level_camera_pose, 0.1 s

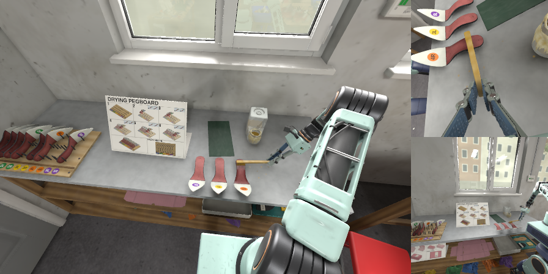R 333 714 468, -58 80 -15, 4 21 98, 13. Base. Head 6 49. Camera 762, 0 75 66, 100 0 0
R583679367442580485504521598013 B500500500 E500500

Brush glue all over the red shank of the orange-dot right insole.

R586680371443580484504522597009 E499500
